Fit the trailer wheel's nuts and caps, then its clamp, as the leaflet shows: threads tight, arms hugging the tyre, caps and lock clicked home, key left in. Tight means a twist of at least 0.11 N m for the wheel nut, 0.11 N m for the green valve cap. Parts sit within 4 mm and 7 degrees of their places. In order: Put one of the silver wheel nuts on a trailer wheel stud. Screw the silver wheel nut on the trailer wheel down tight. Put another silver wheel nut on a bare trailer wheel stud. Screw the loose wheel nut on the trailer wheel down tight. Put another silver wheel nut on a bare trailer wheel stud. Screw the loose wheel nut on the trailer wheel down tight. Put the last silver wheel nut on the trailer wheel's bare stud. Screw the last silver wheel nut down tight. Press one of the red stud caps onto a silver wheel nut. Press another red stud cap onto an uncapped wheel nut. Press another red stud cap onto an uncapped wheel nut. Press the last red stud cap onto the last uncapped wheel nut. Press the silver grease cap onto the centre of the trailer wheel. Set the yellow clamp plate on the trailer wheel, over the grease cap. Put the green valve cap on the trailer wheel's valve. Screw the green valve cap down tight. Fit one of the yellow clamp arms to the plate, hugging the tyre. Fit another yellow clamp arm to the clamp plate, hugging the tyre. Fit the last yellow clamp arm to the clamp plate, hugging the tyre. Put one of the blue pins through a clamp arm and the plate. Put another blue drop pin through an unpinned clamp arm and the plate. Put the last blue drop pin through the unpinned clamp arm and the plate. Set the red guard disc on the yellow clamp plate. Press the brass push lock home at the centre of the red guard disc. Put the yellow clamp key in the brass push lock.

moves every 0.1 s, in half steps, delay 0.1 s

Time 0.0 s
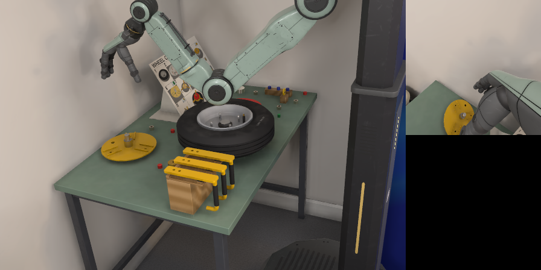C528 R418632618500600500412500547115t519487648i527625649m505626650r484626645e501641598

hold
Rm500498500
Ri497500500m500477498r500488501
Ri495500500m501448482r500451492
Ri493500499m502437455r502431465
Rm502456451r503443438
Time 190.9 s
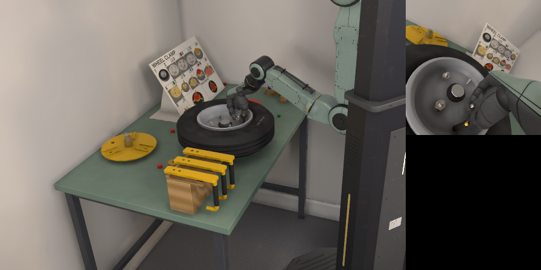C528 R518696653500600500443500582008t512538649i529577650m508553585r486549575e601664576

Rt493508500i507492500
Rt501509499i499491499
Rt508510498i494489497
Rt509510498i494490497
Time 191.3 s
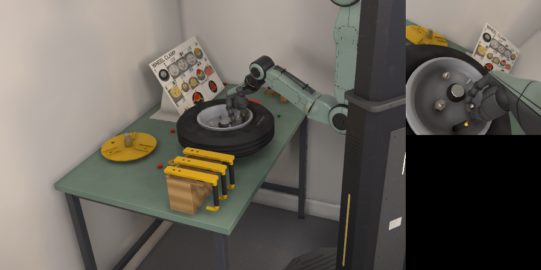C528 R518696653500600500443500582000t506547648i534567649m508553585r486549575e601664576

Rt510506499i496494498
R500500500
Rt511506499i496494498
Rt511507498i495494497
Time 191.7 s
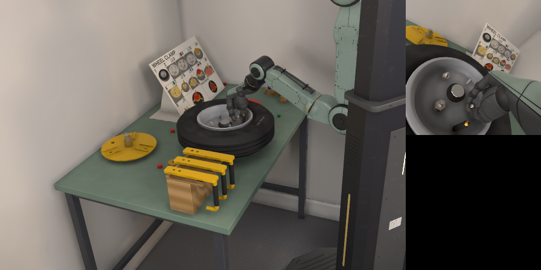C528 R518696653500600500443500582000t508546648i532568650m508553585r486549575e601664576

Rt512507497i494494496
Rt512509497i494492496
Rt512510497i495491497
hold
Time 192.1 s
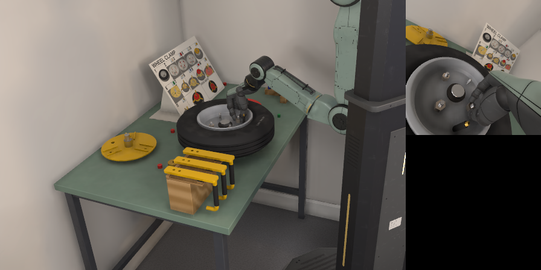C528 R518696653500600500443500582002t515542649i524573650m508553585r486549575e601664576

Rt509512496
Rt503498499i499501499
Rt501495499i499504499
Rt499496500i500504500
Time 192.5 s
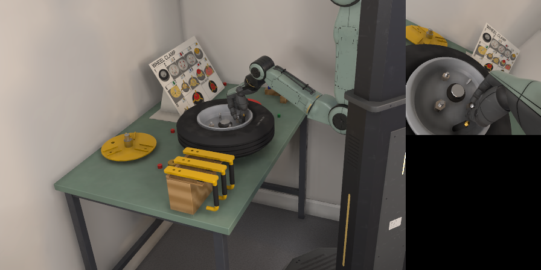C528 R518696653500600500443500582005t521540648i521575650m508553585r486549575e601664576

Rt494498500i506502500
Rt487502500i511498500
Rt485507500i513493500
Rt490508500i510492500
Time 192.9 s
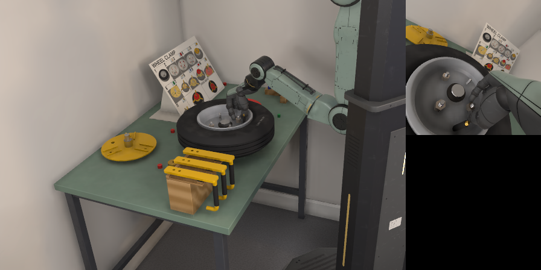C528 R518696653500600500443500582008t511538648i530577650m508553585r486549575e601664576

Rt498509499i502492499
Rt506510499i496490498
Rt509511499i494489497
Rt510506500i496494498
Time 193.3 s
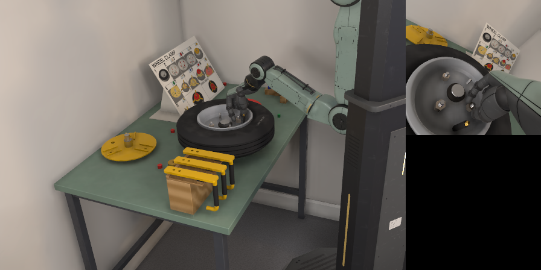C528 R518696653500600500443500582000t506547648i534567649m508553585r486549575e601664576

Rt510506499i496494498
Rt511506499
Rt511507498i496494497
Rt511507497i494493496
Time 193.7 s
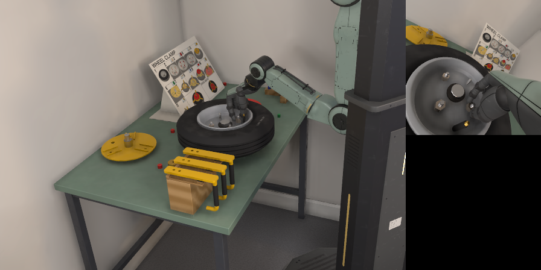C528 R518696653500600500443500582000t510545649i531569650m508553585r486549575e601664576

Rt512508497
Rt512509497i495491497
Ri496490497
Rt509512496
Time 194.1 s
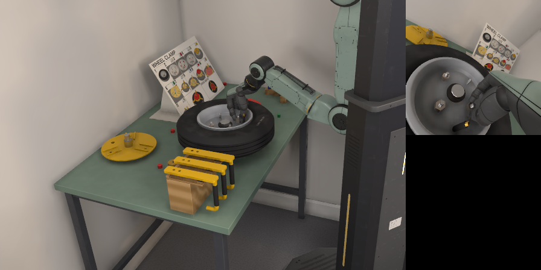C528 R518696653500600500443500582003t516541649i524573650m508553585r486549575e601664576

Rt504499499i498501499
Rt502496499i499504499
Rt501496500i499504500
R500500500t496497500i503502500
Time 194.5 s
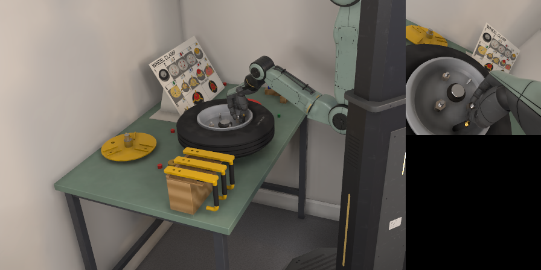C528 R518697653500600500443500582007t521538648i521577649m508553585r486549575e601664576

Rt490501500i509499500
Rt485505500i513495500
Rt487508500i512493500
Rt495508500i506493500
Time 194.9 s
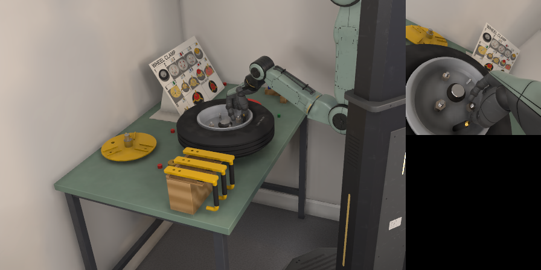C528 R518697653500600500443500582005t508540648i533575650m508553585r486549575e601664576

Rt503510499i498491498
Rt508511498i494489497
Rt510507499i495492498
Ri496494498
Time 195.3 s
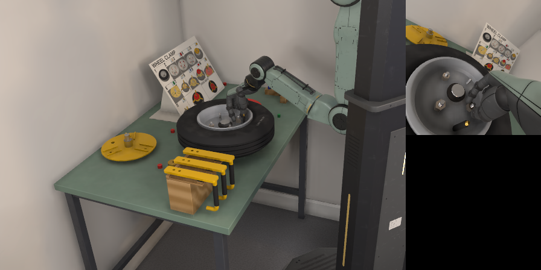C528 R518697653500600500443500582000t507547648i533567649m508553585r486549575e601664576

Rt510506499
Rt511507498i496494497
Rt511507498i495494497
Rt512508497i494493497
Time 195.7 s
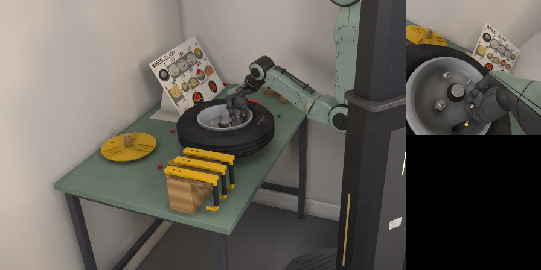C528 R518697653500600500443500582000t510544648i531570650m508553585r486549575e601664576

Rt512509497i495492497
Rt512510497i496491497
Ri497491497
Rt507500500i497501500
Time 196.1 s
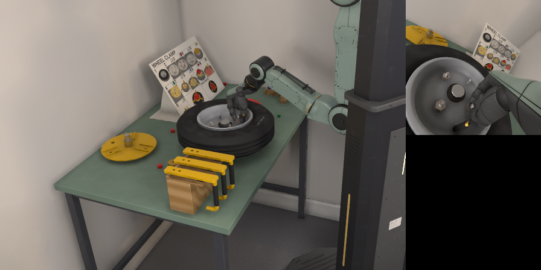C528 R518697653500600500443500582003t515541649i524573650m508553585r486549575e601664576

Rt506497500i498503500
Rt504496499i498505499
Rt500497499i501503499
Rt493500500i507501500
